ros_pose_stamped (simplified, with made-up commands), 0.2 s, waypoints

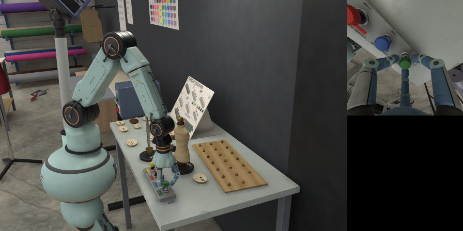R 263 -305 61, 0 0 -100, 26 -97 0, 31, tips 0 -24 146, 20 12 146, -21 12 147. Base. Camera -75 -1384 782, 32 88 -35, 93 -35 -5
pose: {position: {x: 0.2628, y: -0.3053, z: 0.0611}, orientation: {x: -0.991, y: -0.132, z: 0.002, w: 0.001}}
gripper: {position: 0.0310}
thumb: {thumb_x: 0.0000, thumb_y: -0.0236, thumb_z: 0.1461}
index: {index_x: 0.0200, index_y: 0.0116, index_z: 0.1463}
middle: {middle_x: -0.0206, middle_y: 0.0118, middle_z: 0.1465}
base: {forward: 0.0000, left: 0.0000, turn_left: 0.000}

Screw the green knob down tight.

pose: {position: {x: 0.2628, y: -0.3054, z: 0.0611}, orientation: {x: -0.933, y: -0.360, z: 0.002, w: 0.001}}
gripper: {position: 0.0314}
thumb: {thumb_x: 0.0000, thumb_y: -0.0228, thumb_z: 0.1461}
index: {index_x: 0.0198, index_y: 0.0117, index_z: 0.1464}
middle: {middle_x: -0.0202, middle_y: 0.0113, middle_z: 0.1465}
base: {forward: 0.0001, left: 0.0000, turn_left: 0.000}
